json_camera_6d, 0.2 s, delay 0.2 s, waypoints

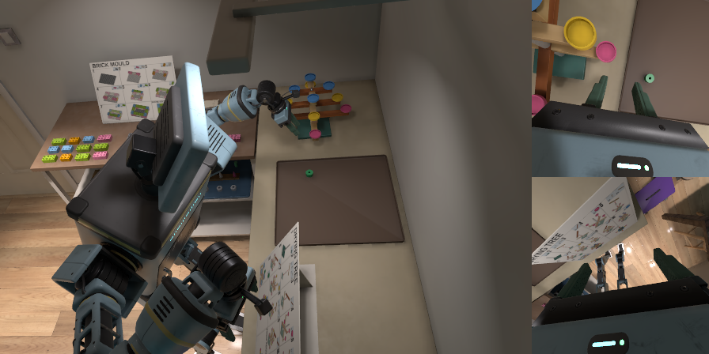R -54 302 909, 13 65 75, -39 73 -56, 110. L 122 -197 1620, 58 55 60, -6 76 -64, 44. Base. Camera 1274, -12 -65 -75
{"right": {"position": [-0.054, 0.302, 0.909], "rotation": [0.911, 0.224, -0.348, -0.394, 0.726, -0.564], "gripper": 0.110}, "left": {"position": [0.122, -0.197, 1.620], "rotation": [0.811, -0.338, -0.478, -0.061, 0.763, -0.644], "gripper": 0.044}, "base": [0.000, 0.000, 0.000]}

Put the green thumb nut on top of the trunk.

{"right": {"position": [-0.054, 0.302, 0.908], "rotation": [0.911, 0.224, -0.347, -0.394, 0.726, -0.564], "gripper": 0.110}, "left": {"position": [0.137, -0.142, 1.617], "rotation": [0.787, -0.248, -0.565, -0.208, 0.756, -0.621], "gripper": 0.044}, "base": [-0.001, 0.000, 0.000]}
